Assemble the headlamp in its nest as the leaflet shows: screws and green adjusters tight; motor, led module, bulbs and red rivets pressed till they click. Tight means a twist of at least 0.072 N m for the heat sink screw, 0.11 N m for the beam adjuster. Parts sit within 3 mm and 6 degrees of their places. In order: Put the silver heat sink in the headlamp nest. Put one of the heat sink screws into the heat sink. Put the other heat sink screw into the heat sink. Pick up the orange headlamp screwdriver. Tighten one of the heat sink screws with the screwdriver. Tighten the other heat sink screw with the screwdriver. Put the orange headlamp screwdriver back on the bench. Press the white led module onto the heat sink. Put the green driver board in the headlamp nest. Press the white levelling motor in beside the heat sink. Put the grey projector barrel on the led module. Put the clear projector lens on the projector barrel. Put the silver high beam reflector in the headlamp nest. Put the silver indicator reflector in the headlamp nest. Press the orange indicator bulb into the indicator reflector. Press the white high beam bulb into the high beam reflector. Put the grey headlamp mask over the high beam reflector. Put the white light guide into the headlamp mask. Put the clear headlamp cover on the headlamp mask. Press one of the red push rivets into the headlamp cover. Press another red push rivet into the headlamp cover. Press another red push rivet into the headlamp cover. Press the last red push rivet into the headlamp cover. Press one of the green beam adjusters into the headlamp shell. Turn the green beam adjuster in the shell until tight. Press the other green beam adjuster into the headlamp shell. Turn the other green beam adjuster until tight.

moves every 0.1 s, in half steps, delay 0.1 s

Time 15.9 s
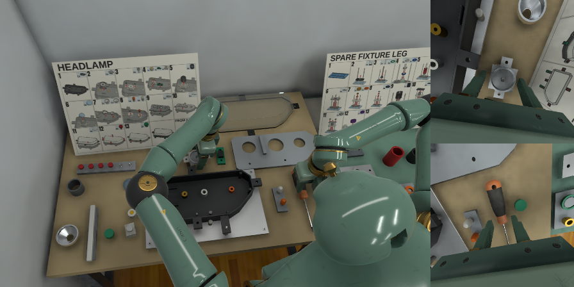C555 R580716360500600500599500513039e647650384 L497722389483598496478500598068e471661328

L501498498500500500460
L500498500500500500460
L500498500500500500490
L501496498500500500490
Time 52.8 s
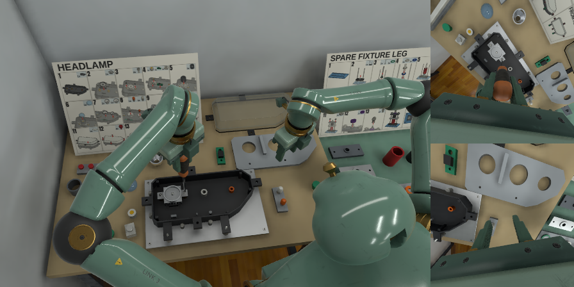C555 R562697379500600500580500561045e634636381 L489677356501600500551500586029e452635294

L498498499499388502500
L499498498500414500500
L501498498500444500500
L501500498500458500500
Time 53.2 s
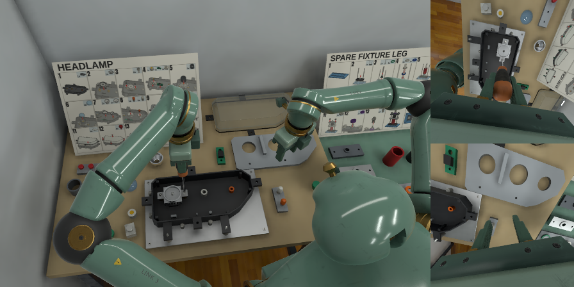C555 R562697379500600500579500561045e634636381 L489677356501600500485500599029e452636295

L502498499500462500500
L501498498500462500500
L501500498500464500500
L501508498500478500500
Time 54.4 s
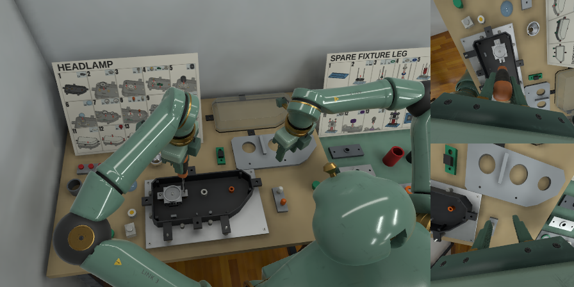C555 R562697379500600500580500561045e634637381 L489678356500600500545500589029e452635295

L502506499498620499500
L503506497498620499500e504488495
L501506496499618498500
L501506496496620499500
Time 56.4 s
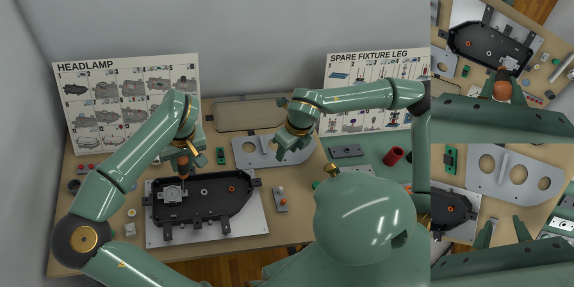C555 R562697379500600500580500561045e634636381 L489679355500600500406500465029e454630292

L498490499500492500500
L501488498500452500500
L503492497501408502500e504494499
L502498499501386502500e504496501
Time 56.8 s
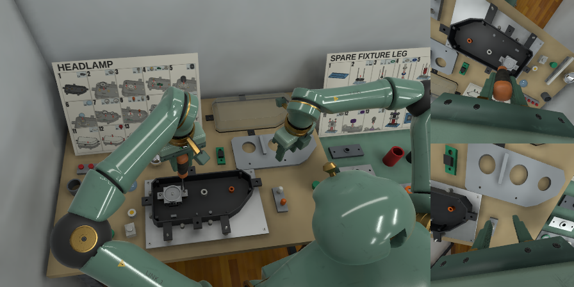C555 R562697379500600500580500561045e634636381 L489677355500600500413500451029e454629292

L502500501500382500500
L502498501502382499500
L502498499502382501500
L501498498502382501500
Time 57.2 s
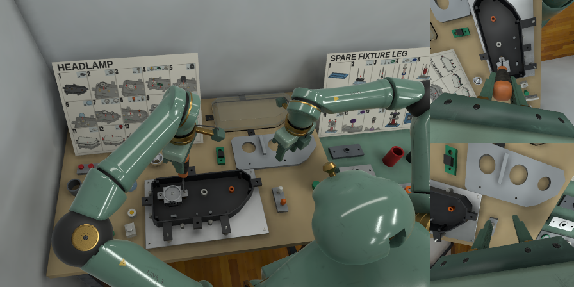C555 R562697379500600500580500561045e634636381 L489677356500600500482500402029e454629292

L500498500502382501500
L502500501500382500500
L502500501500384500500e499502502
L500498500502382501500
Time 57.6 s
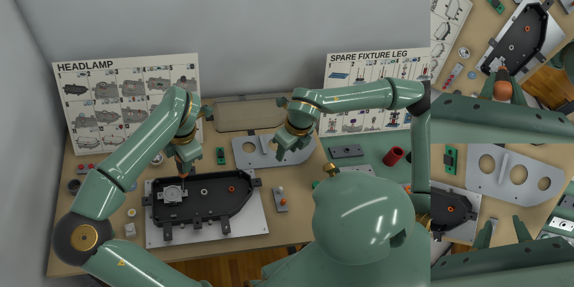C555 R562697379500600500580500561045e634636381 L489677356500600499565500424029e454631293

L500498500502382501500
L501500498502382501500
L500500500500380500500
L500498500500382500500
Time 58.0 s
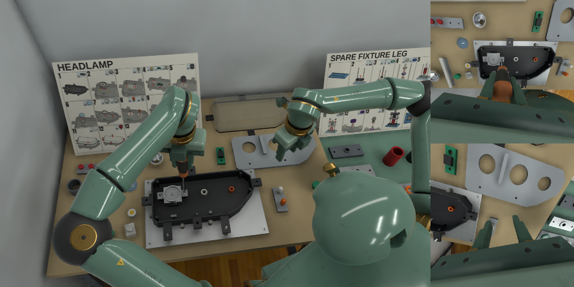C555 R562697379500600500580500561045e634636381 L489677356500600500600500503029e453632294

L500498500500382500500
L501498498501382502500
L499500498499382502500e500500500
L501498498500380500500
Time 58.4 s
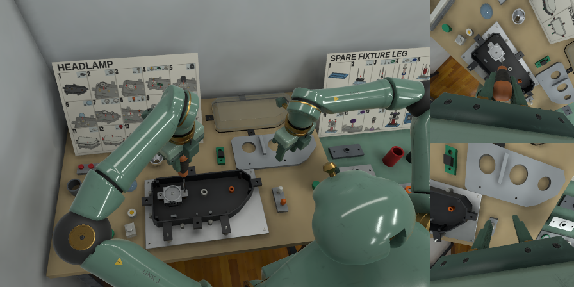C555 R562697379500600500579500561045e634636381 L489677356500600500560500580029e452634294

L501498498502382501500
L501500498502382501500
L499500498500388500500
L501506498500432500500
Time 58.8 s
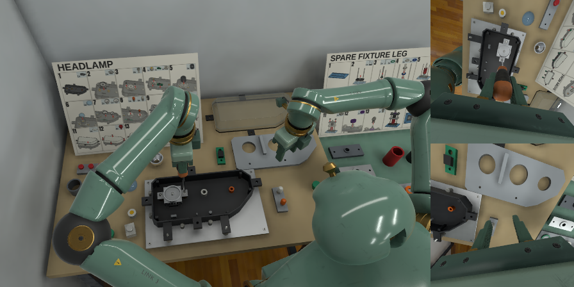C555 R562697379500600500579500561045e634636381 L489677356500600501475499597029e452636295

L500512500500484500500
L500510500500546500500
L502508501501594498500
L502506501499616498500
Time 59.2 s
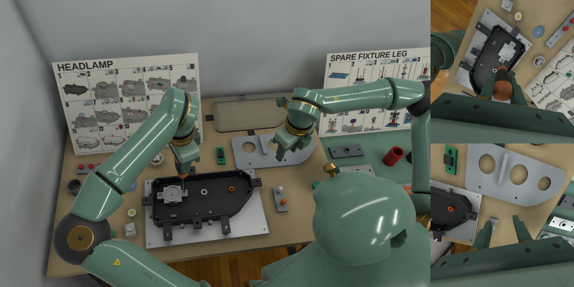C555 R562697379500600500579500561045e634636381 L489678356500600500460500592029e451637295

L502506501498620499500
L502506499498620499500
L502506499499622498500
L501506498499620498500
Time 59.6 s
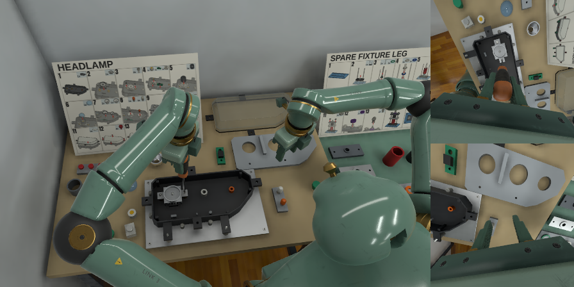C555 R562697379500600500580500561045e634637381 L489679356500600500545500589029e452635295

L502506499499620498500
L503506497498620499500
L501506496498618499500
L501506498497620497500
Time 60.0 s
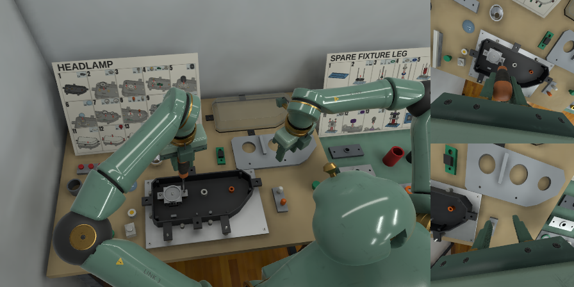C555 R562697379500600500580500561045e634637381 L489679356499600500598501521029e453633294

L501506498496620499500
L501506496498620499500
L499506496498622499500
L499506496498622499500
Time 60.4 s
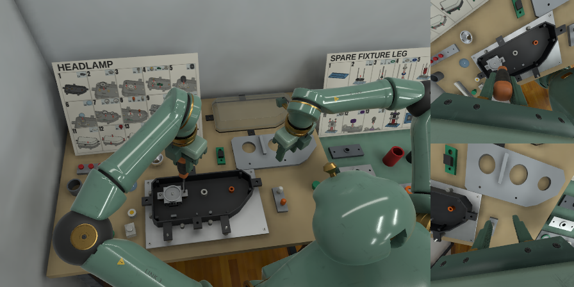C555 R562697379500600500580500561045e634636381 L489679356499600500578501437029e453632293

L499506498496620499500
L499506498496620499500e504490495
L499506498498620499500
L499506498498622499500
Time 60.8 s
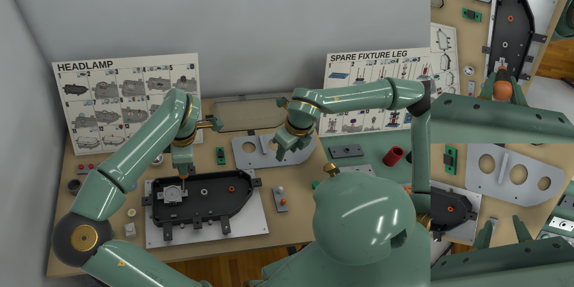C555 R562697379500600500580500561045e634636381 L489679356500600500500500400029e454630292

L498506499498620501500
L498506499498620501500
L498506499498612499500
L498506499500572500500
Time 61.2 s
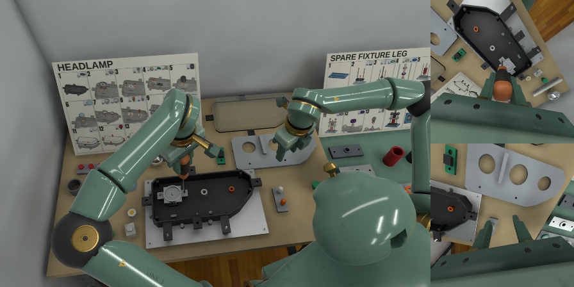C555 R562697379500600500580500561045e634636381 L489679356500600500422500438029e454629292

L499504498500528500500
hold
hold
L500496500
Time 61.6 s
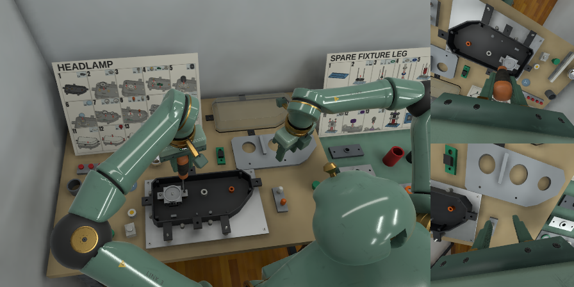C555 R562697379500600500580500561045e634636381 L489679355500600501406500466029e454629292

L500490500500492500500
L501488498500450500500
L501492496499406502500
L502498499501386502500
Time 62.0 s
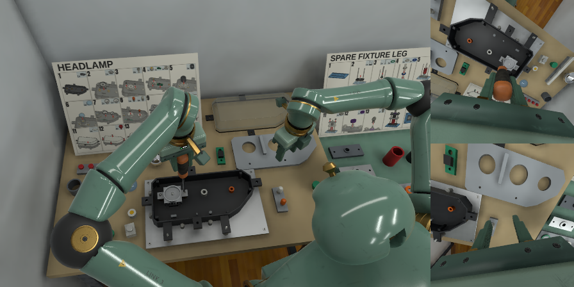C555 R562697379500600500579500561045e634636381 L489677355500600500418500442029e454629292

L502500501502384501500
L502500499502382499500e500500500
L501498498502382501500
L502498499502380501500
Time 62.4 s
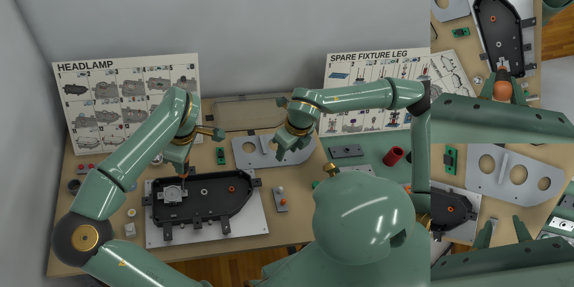C555 R562697379500600500580500561045e634636381 L489677356500600500481500402029e454629292

L502498501502382501500
L500500500500382500500
L500498500500384500500
L500498500502382501500
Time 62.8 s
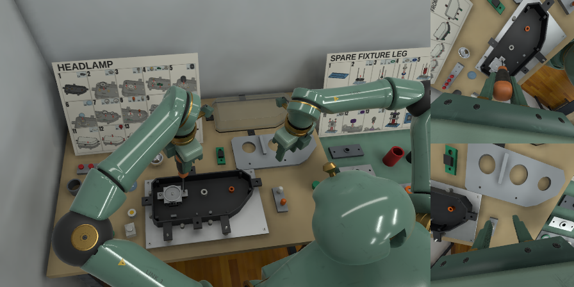C555 R562697379500600500580500561045e634636381 L489677356500600499565500424029e454630293

L502498501502384501500
L500500500502382501500
L500500500502382501500e499502502
L501500498500382500500
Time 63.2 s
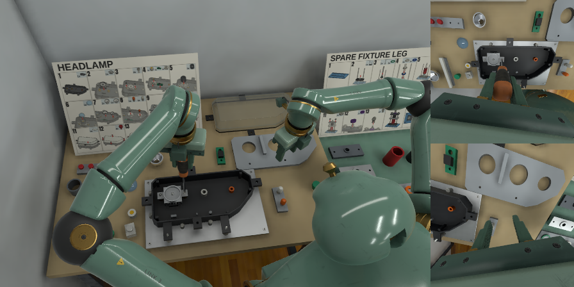C555 R562697379500600500580500561045e634636381 L489677356500600500600500503029e453632294

L501498498500386500500
L500498500500414500500
L500498500500444500500
L501498498500458500500
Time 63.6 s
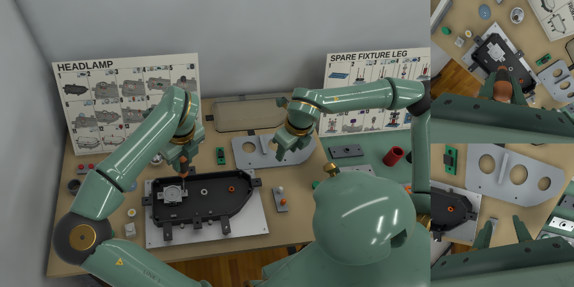C555 R562697379500600500580500561045e634636381 L489677356501600500568500573029e453633294

L501498498500460500500
L501500498500462500500
L501500498499456502500
L501498498501428502500
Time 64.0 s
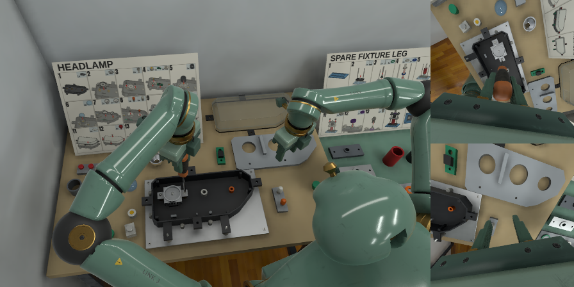C555 R562697379500600500579500561045e634636381 L489677356501600500542500591029e452634294

L501498498502398501500
L499498498500384500500
L499500498500390500500e498506501
L500506500500434500500
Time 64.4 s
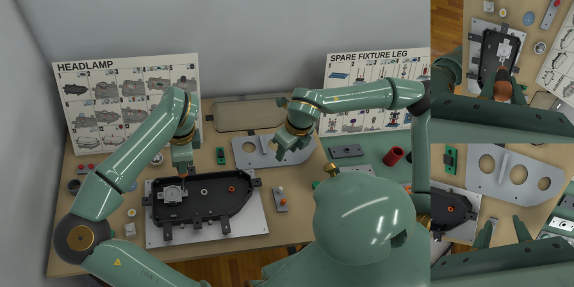C555 R562697379500600500579500561045e634636381 L489677356500600500474500597029e452636295

L502512499500486500500
L500510500500546500500
L500508500501594498500
L500506500499614498500
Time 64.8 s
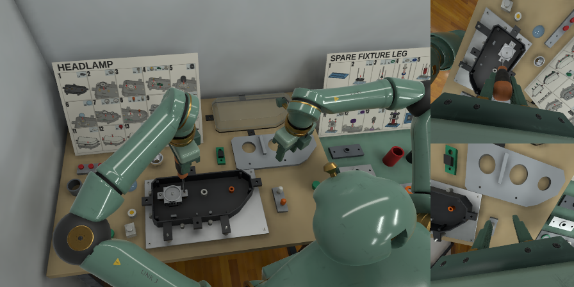C555 R562697379500600500579500561045e634636381 L489679356500600500461500592029e451636295

L502506501498620499500
L502506499500620500500
L502506499500620500500
L502506499499622498500
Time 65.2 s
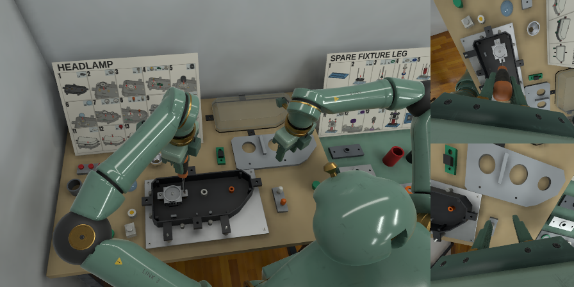C555 R562697379500600500580500561045e634636381 L489679356500600500554500584029e452634294

L502506499498622499500
L501506498498620499500
L501506498499618498500
L501506498497620497500
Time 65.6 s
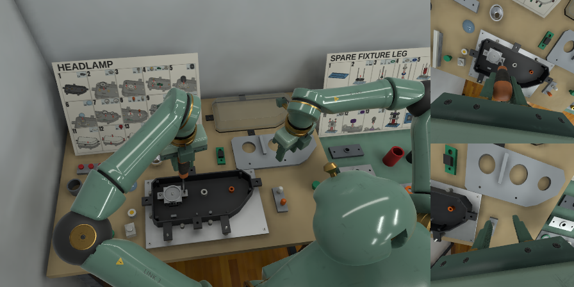C555 R562697379500600500580500561045e634636381 L489679356499600500598501521029e453633294

L501506496498620499500
L501506496498622499500
L499506496498622499500
L499506498496618499500
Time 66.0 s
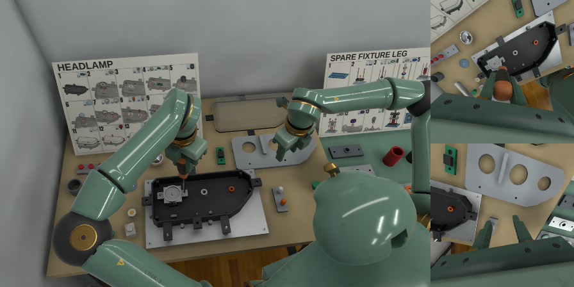C555 R562697379500600500580500561045e634636381 L489679356499600500569501428029e453632293

L499506498496618499500
L499506498498620499500
L499506498498620499500e502494494
L499506498498620499500
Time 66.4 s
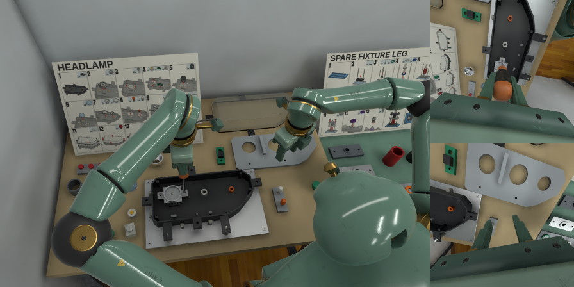C555 R562697379500600500580500561045e634636381 L489679356500600500498500400029e453631293

L499506498498620501500
L499506498498620501500
L498506499498612499500
L498506499498570499500
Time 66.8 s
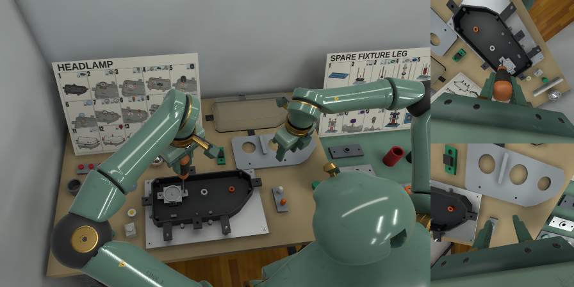C555 R562697379500600500580500561045e634637381 L489679356500600501421500439029e454630292

hold
hold
hold
L499496498500502500500
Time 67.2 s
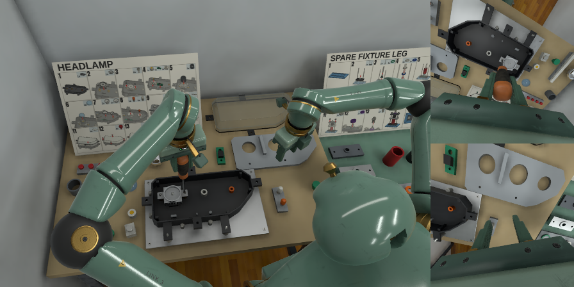C555 R562697379500600500580500561045e634637381 L489679356500600500406500465029e454629292

L501490498500494500500
L501488498499452502500
L502492499499406502500
L502498499502386501500e502496501
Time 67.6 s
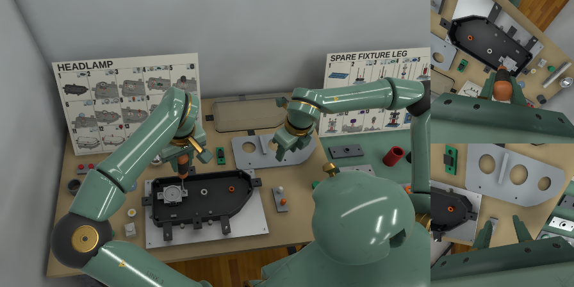C555 R562697379500600500580500561045e634637381 L489677355500600500418500443029e454629292

L502500499502384501500
L502498499502384501500
L502498501502382501500
L500498500502382501500
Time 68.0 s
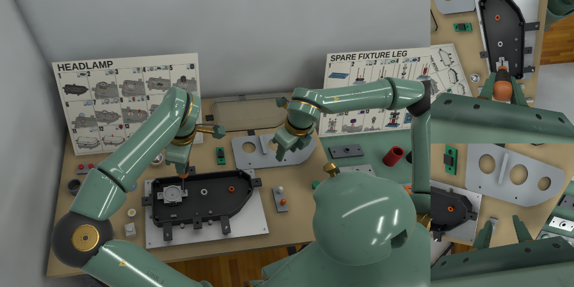C555 R562697379500600500579500561045e634636381 L489677356499600500504500400029e454629292

L501500498502382501500
L502498499502380501500
L502498501500380500500
L500500500500382500500
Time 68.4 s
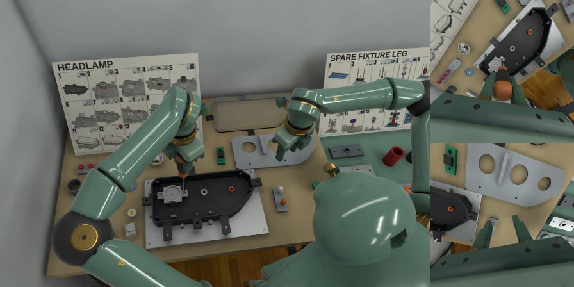C555 R562697379500600500579500561045e634636381 L489677356500600500573500432029e454630293

L500500500502384501500e498504499
L500498500502382501500
L500498500502382501500
L500498500502380501500
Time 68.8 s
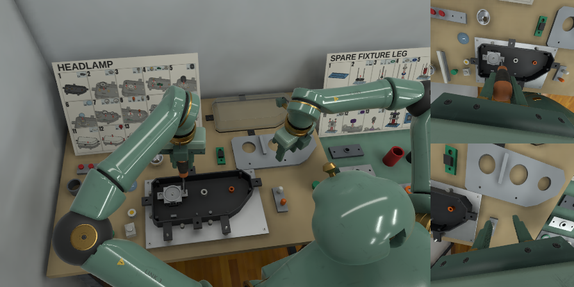C555 R562697379500600500580500561045e634637381 L489677356500600500599500514029e454632293

L501498498500382500500
L499500498500382500500
L500500500500382500500e499502502
L500498500500382500500
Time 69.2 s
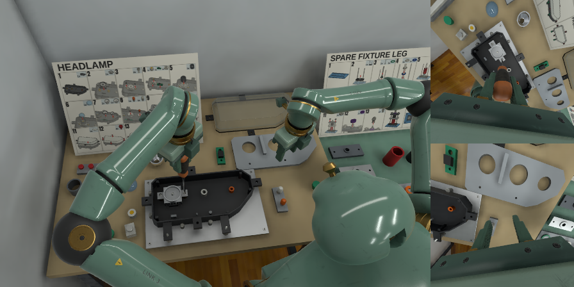C555 R562697379500600500580500561045e634636381 L489678356501600500550500586029e452634294

L501498498499384502500
L499500498499380502500
L501500498502388501500
L501506498502432501500
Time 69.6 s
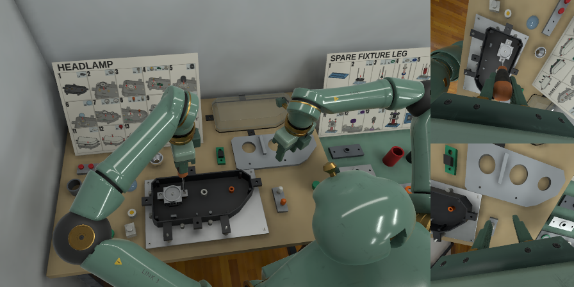C555 R562697379500600500580500561045e634636381 L489678356500600500465500594029e452635295

L501514498500486500500
L501510498498546499500
L500508500501594498500
L500506500499616498500
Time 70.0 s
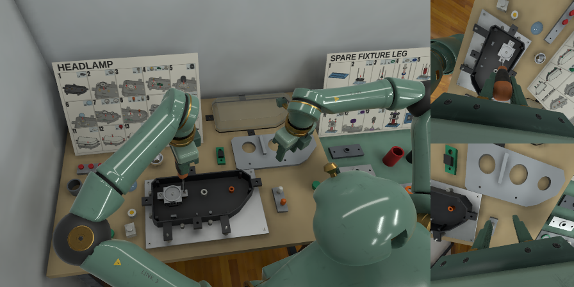C555 R562697379500600500579500561045e634636381 L489679356500600500480500598029e452636294

L502506501498620499500
L502506499498620499500
L502506499498622499500
L501506498499622498500
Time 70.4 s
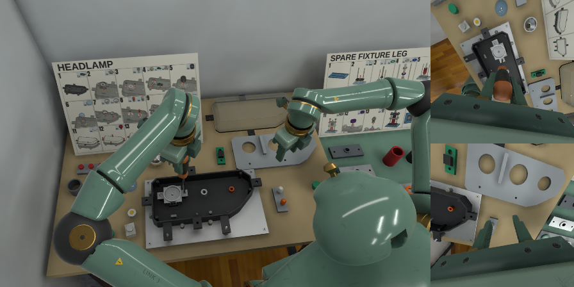C555 R562697379500600500580500561045e634636381 L489679356500600500554500584029e452634294

L501506498499622498500
L502506499499620498500
L502506499498618499500
L501506498498620499500
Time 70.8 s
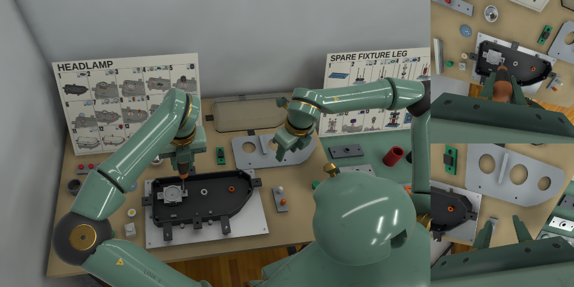C555 R562697379500600500579500561045e634636381 L489679356500600500600500510029e453633294

L501506496499622498500
L499506496499620498500
L501506498498620499500e504490495
L501506498496618499500
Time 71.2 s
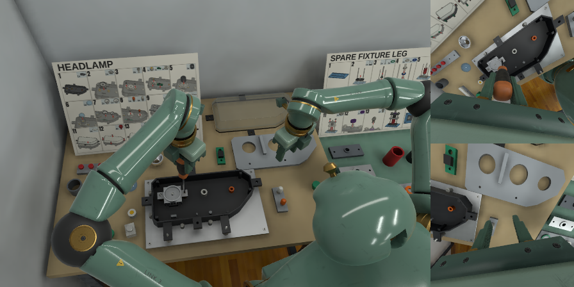C555 R562697379500600500579500561045e634636381 L489679356500600500569501428029e453632293

L499506498498620499500
L499506498498622499500
L499506498498620499500
L499506498498620499500
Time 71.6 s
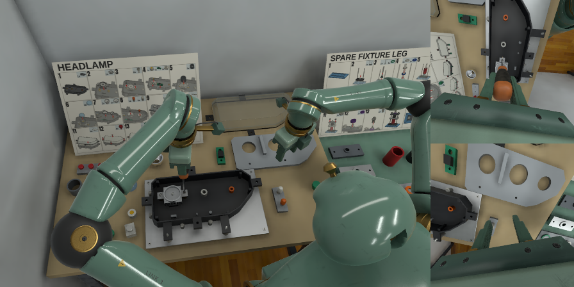C555 R562697379500600500580500561045e634636381 L489679356500600501487501401029e454630292

L498506499498620499500
L498506499498620499500
L498506499498612499500
L498506499498570499500
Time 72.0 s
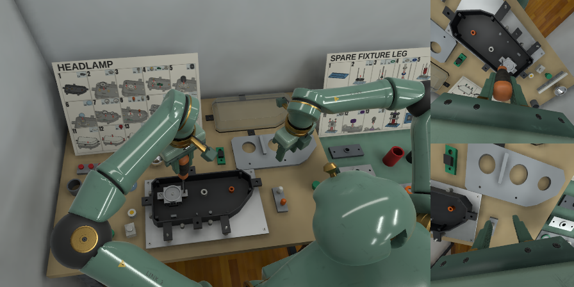C555 R562697379500600500579500561045e634636381 L489679356500600501415500447029e454630292

L501506498500526500500
L501506498499506502500
hold
hold
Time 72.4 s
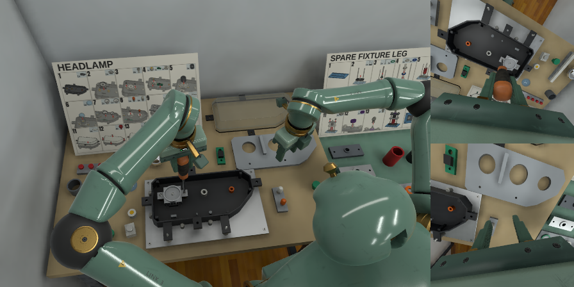C555 R562697379500600500580500561045e634636381 L489679355500600501406500466029e454629292

L498496499
L498490499500492500500
L501488498500452500500
L503492497500406500500
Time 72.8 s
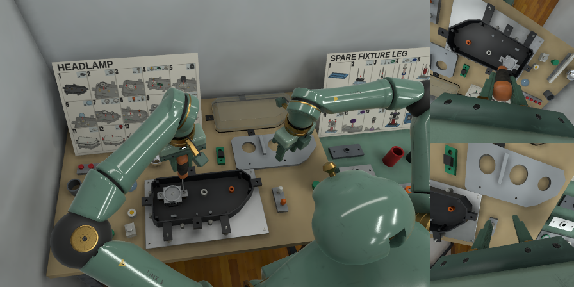C555 R562697379500600500579500561045e634636381 L489678356500600500409500459029e454629292

L502498499502386501500e502498501
L500500500502382501500
L502498499500382500500
L502498499500382500500
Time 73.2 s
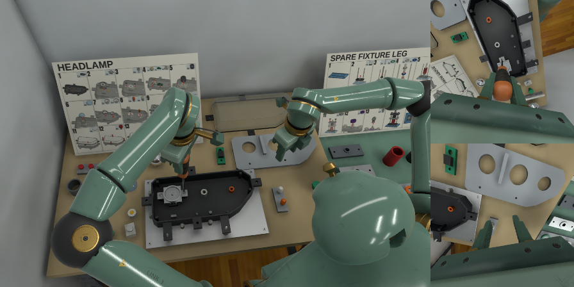C555 R562697379500600500580500561045e634637381 L489678356500600500470500404029e455629292

L502498501502382501500
L500500500502382501500
L501500498502382501500
L502498499502380501500e499502502
